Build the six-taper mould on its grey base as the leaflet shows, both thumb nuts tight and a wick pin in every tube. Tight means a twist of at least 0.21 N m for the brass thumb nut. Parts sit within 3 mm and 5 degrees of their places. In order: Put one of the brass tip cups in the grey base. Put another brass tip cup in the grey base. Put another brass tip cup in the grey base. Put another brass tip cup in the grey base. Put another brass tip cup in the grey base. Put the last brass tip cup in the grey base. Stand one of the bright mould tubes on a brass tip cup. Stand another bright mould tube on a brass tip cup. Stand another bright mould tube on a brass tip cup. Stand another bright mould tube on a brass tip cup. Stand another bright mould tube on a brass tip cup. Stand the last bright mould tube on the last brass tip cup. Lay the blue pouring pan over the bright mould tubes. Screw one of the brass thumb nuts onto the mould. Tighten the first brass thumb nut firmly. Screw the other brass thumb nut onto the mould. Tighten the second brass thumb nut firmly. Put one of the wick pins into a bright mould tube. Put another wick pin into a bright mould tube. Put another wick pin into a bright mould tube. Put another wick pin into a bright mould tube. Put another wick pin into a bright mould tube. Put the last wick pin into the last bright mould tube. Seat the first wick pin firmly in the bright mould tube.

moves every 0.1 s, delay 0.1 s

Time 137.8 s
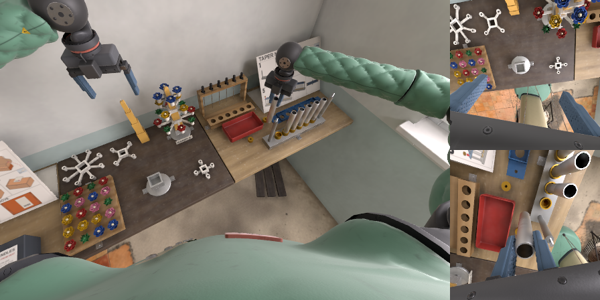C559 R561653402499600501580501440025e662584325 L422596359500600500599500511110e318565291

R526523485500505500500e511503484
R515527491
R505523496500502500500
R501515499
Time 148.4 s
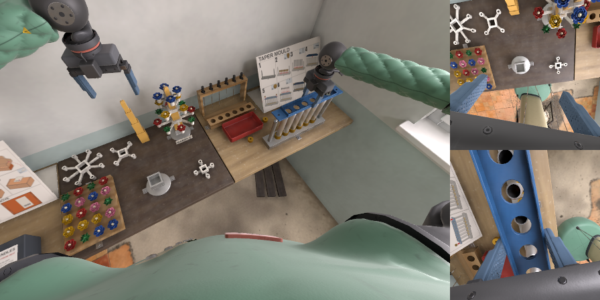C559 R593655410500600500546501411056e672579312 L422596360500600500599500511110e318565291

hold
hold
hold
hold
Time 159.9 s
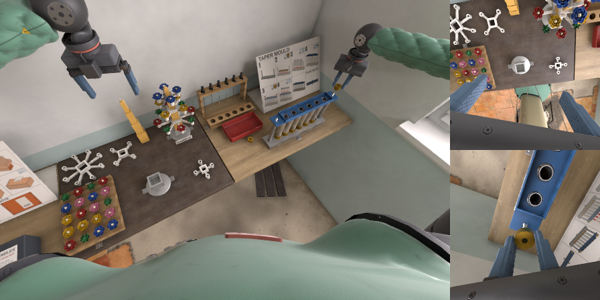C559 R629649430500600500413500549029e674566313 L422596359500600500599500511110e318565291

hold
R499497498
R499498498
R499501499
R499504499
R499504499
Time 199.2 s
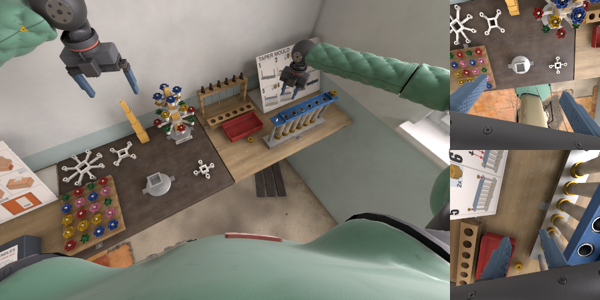C559 R570665427501600500590500457043e653584335 L422595359500600500599500511110e319564291

R453526479500467500500e474517517
R456527474500467500500e476517515
R459529470500467501500e478517512
R463530467500467501500e480517510
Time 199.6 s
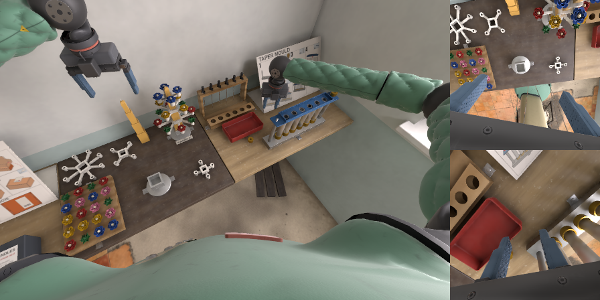C559 R549678416500600500599500510043e645590340 L422595359500600500599500511110e319564291

R467530463500467500500e481517508
R471529462500468500500e483516507
R476527465500471500500e485514505
R483525470500476500500e487513504
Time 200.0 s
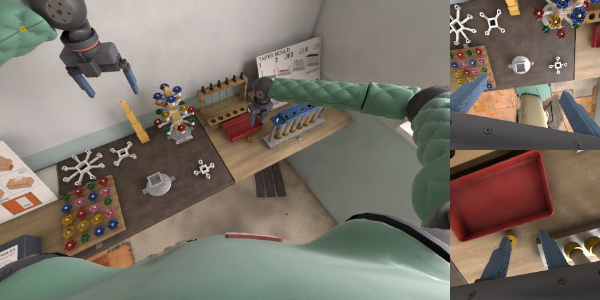C559 R536691402501600500584499553043e641596342 L422595359500600500599500511110e319564291

R489521477500482500500
R496516488500491500500
R499511496
R501506500
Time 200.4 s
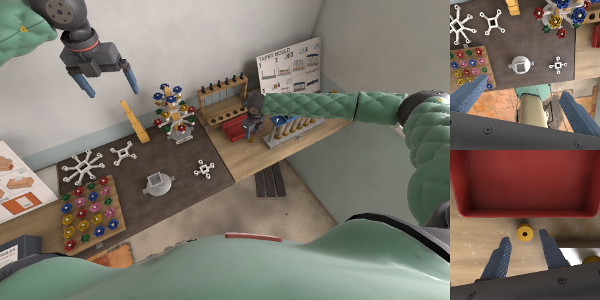C559 R533699396501600500574499567043e639599342 L422595359500600500599500511110e319564291

hold
hold
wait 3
R502499498
R503500498
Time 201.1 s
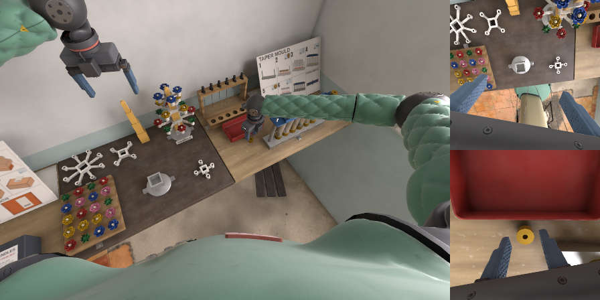C559 R533700396501600500575499567043e639599342 L422595359500600500599500511110e319564291

R502500499
hold
hold
R501504497
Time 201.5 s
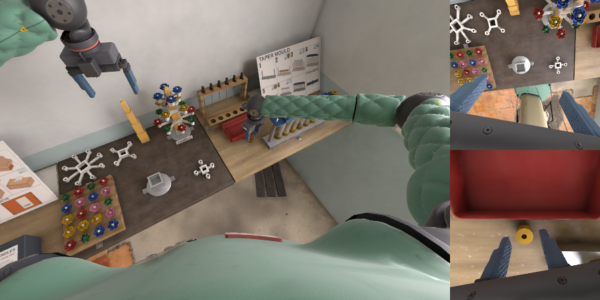C559 R534700396501600500575499567043e639599342 L422595359500600500599500511110e319564291

R501510496
R501512496
R501509498500500501460
R501505499500500501460
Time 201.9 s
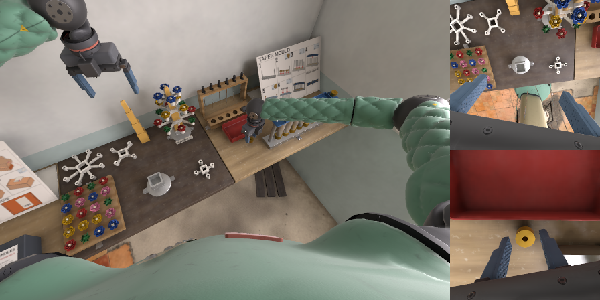C559 R534705395500600500575500567043e638602341 L422595359500600500599500511110e319564291

R501501499500500500460
R501499499500500500463
hold
hold
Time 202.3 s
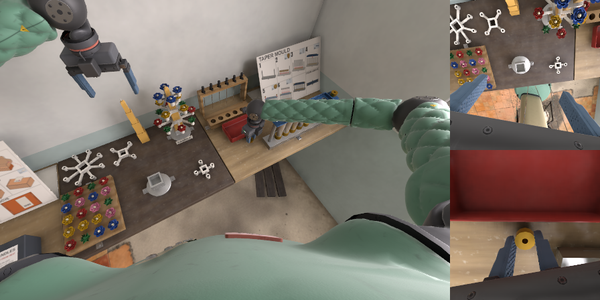C559 R534705395500600500575500567028e638602341 L422595359500600500599500511110e319564291

R500497499500499500500
R501490498500496500500
R501480497501491500500
R500467492501478500500e504480507
R499456484500464500500e509472507
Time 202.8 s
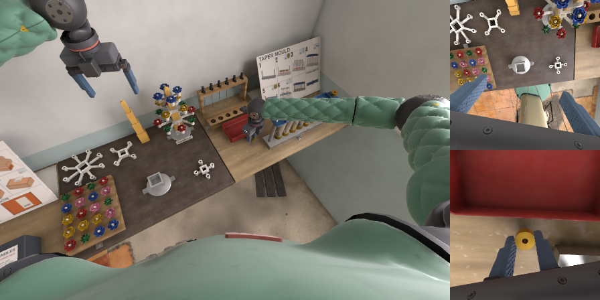C559 R534700394500600500568500574028e640597341 L422595359500600500599500511110e319564291

R500451476500456500500e511469505
R501451471500453500500e511471503
R503451469500452500500e512470501
R504452470499452500500e512470500
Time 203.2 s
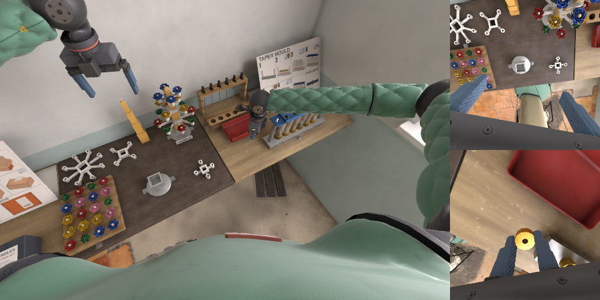C559 R534680385500600501510499599027e647584341 L422595359500600500599500511110e319564291

R508451474499453500500e513469498
R512449480500452500500e515468495
R519449491500452500500e516468492
R524452502500453500500e516468490
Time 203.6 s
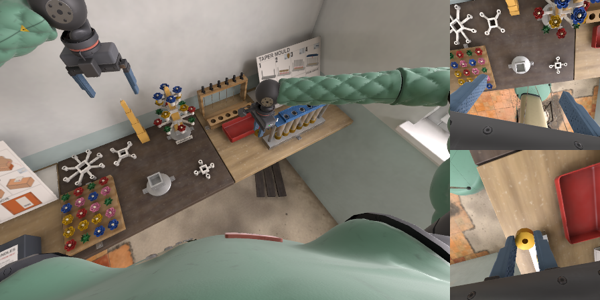C559 R537660375499600501444499583027e656570338 L422595359500600500599500511110e319564291

R528457514500454500500
R531463522500454500500
R531474527500457499500
R531484531500459499500
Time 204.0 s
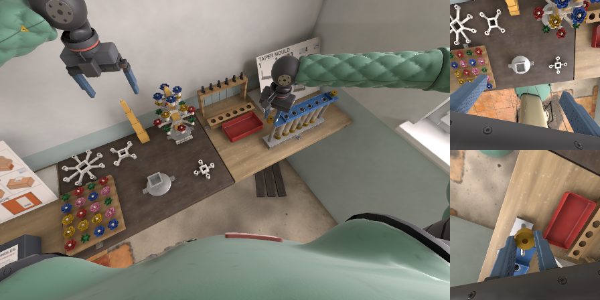C559 R551643384499600500403499523027e663559331 L422595360500600500599500511110e319564292

R522502524500465500500e501494500
R513516514501473500500
R506519506501484500500
R502515501
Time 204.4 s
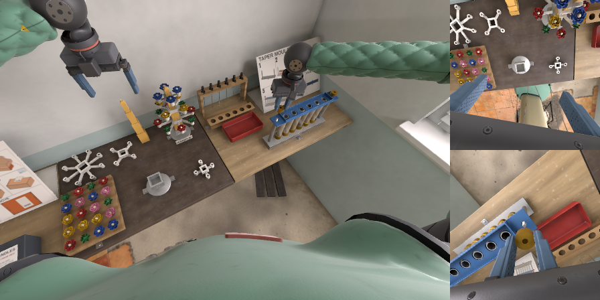C559 R557647391499600500401499484027e664558330 L422595359500600500599500511110e319564291

R500508499500499500500
hold
hold
hold
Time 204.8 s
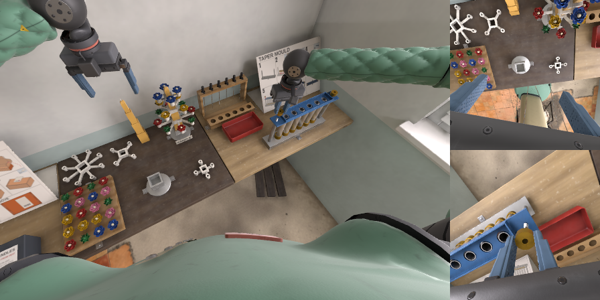C559 R557649392499600500402499483027e664559330 L422595359500600500599500511110e319564291

hold
R499498499
hold
hold
hold
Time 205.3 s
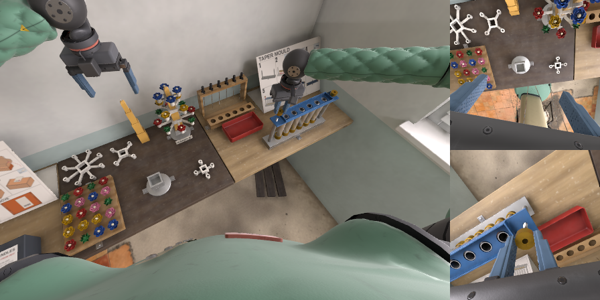C559 R557649392499600500401499483027e663559330 L422595359500600500599500511110e319564291

R500499498
R499502498
R499504497
R499504497
R499504498
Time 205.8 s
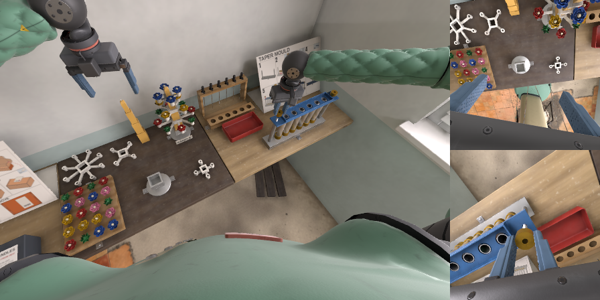C559 R557651391499600500401499483027e663560331 L422595359500600500599500511110e319564291

R499504498
R500504498
R500503499
R500503499
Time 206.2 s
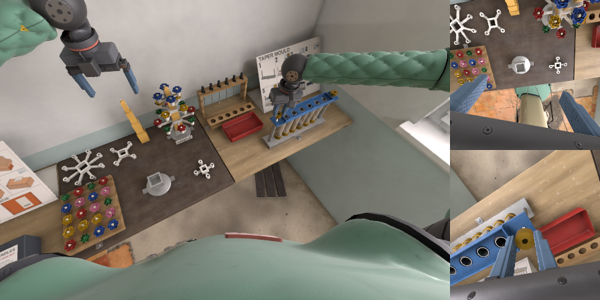C559 R557653391499600500401499483027e663561331 L422595359500600500599500511110e319564291

R500504499
R500504499
R500503499
R500503498
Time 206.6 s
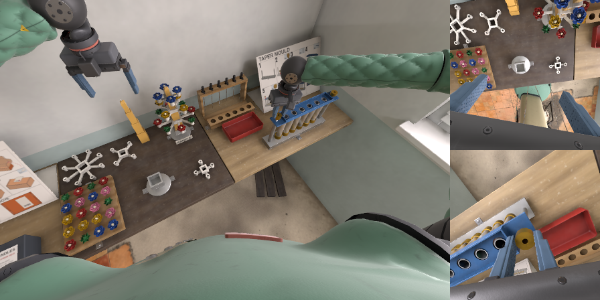C559 R557656391499600500401499483027e662562331 L422595359500600500599500511110e319564291

R500503498
R499504498
R499504498
R500503498
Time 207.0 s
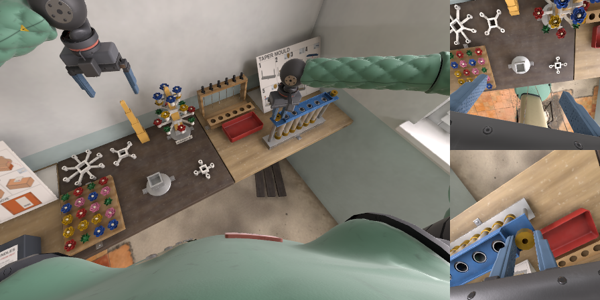C559 R557657391500600500401500483027e662563331 L422595359500600500599500511110e319564291

R499504498
R500498499
R499497498
hold
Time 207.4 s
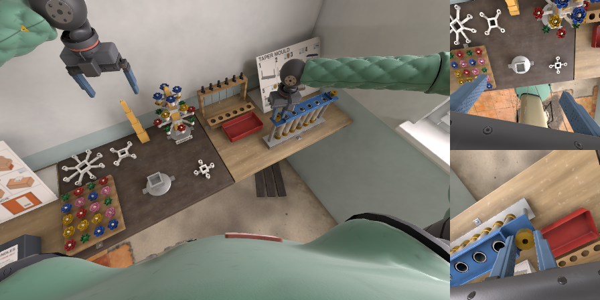C559 R557657391500600500401500483027e662563331 L422595359500600500599500511110e319564291

hold
hold
hold
R499497498500502500500
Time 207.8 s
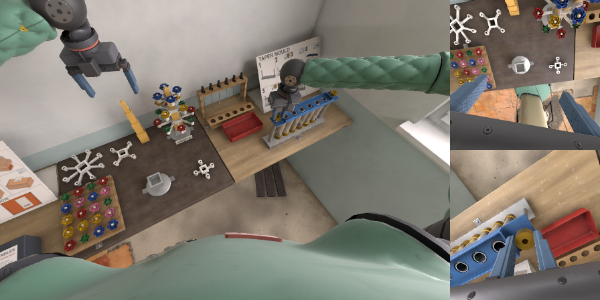C559 R557657391500600500401500483027e662563331 L422595359500600500599500511110e318564291

R499496498500513500500
R499496498500526500500
R499498498500539500500
R499499499500549501500e496507503
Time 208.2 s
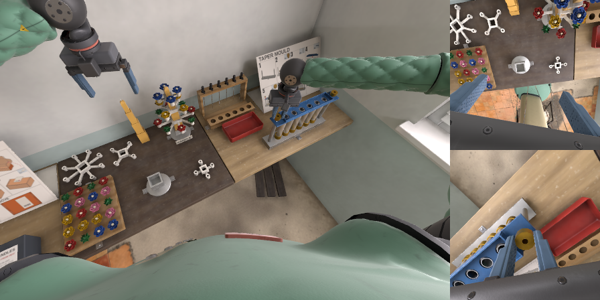C559 R557657391500600501404500526027e662564331 L422595359500600500599500511110e319564291

R499499499500554501500
R499499499500554500500
R499499499500554500500e495507504
R499498499500554500500
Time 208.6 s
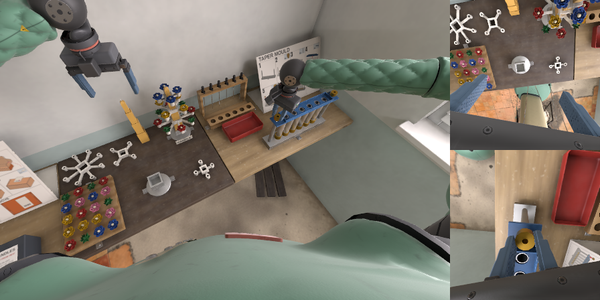C559 R556657391500600501442499582027e662567330 L422595359500600500599500511110e318564291

R499498499500554500500
R500499499500555500500e496508503
R500498500500554501500
R500499500500554501500
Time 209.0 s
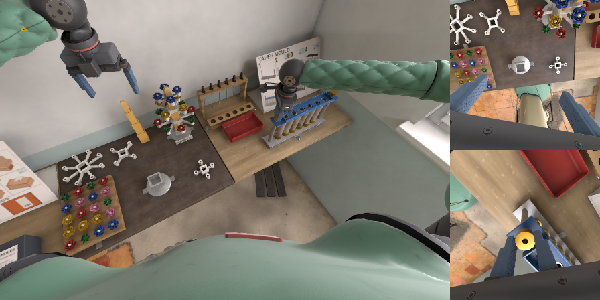C559 R556657391500600501518499598027e663569329 L422595359500600500599500511110e319564291

R501499499500553500500e496508503
R501498499500554500500
R500498499500555500500
R500499498500555500500e495508503
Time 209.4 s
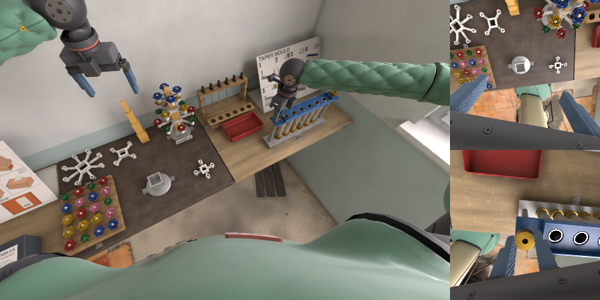C559 R557657392501600501587499548027e663572328 L422595359500600500599500511110e319564291

R500499498500555500500
R500498498500554501500
R500499498499554501500e496509502
R500499498499555501500
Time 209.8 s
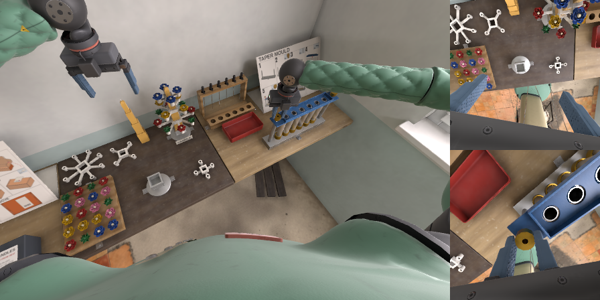C559 R557657392501600500598500481027e663575327 L422595359500600500599500511110e319564291

R500499498500554500500
R500498498500554500500e496508502
R500497498500554500500
R500497498500553500500
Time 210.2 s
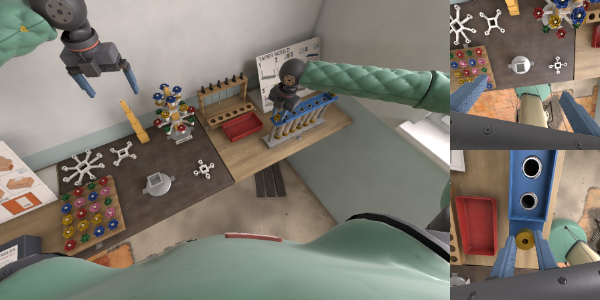C559 R557657391501600500548499412027e663578326 L422595359500600500599500511110e319564291

R499497498500543500500e496507502
R499497498500532500500
R499497498500516501500
R499497498500506501500
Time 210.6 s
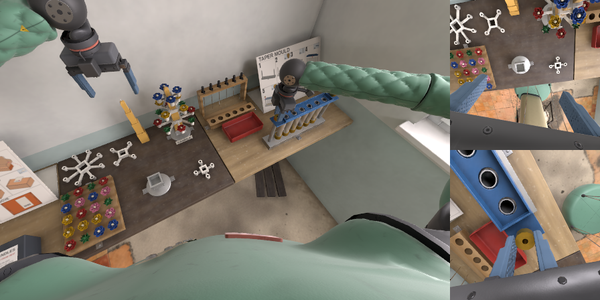C559 R557657391500600500512500401027e663580325 L422595359500600500599500511110e318564291

R499497498500501500500
hold
R499498498500499500510
R499497498
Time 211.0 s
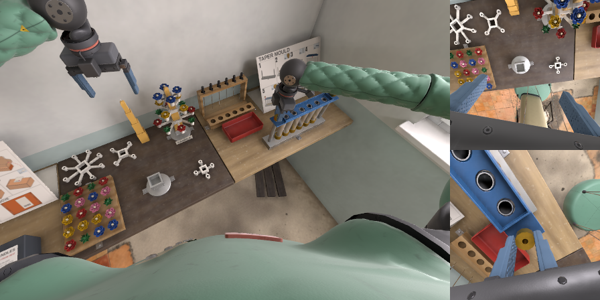C559 R557657391500600500510500401031e663580325 L422595359500600500599500511110e318564291

R498497499500497500500
R499498499500487500500
R499499499500473500500
R500499499500459500500e496495507
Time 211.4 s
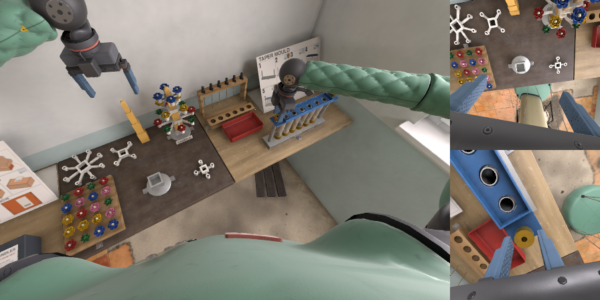C559 R557657391500600500530500405037e663579326 L422595359500600500599500511110e319564292

R500499500500450500500
R500499499500447500500
R500498498500446500500e496495507
R500498498500446500500
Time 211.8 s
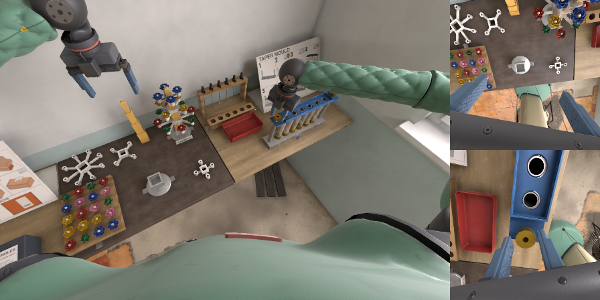C559 R556657391500600500587500451037e663576327 L422595359500600500599500511110e319564291

R500498499500445500500
R500499499500445500500e495494507
R500499499500445500500
R500498499500445500500
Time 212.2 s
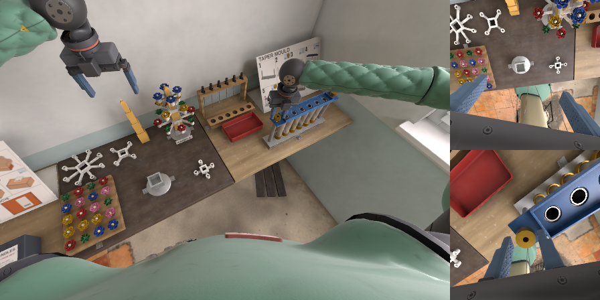C559 R556657391500600500596500528037e663573328 L422595359500600500599500511110e319564291

R500499498500446500500e495495507
R500499499500445500500
R500498499500445500500
R500499499500444500500
